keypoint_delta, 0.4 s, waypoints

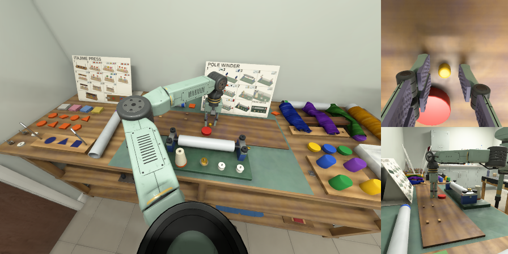R 115 497 534, 0 100 0, 99 0 -15, 35. Base. Head 2 45. Camera 530, 0 71 71, 100 0 0

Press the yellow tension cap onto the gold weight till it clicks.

R500501500535499495466499506
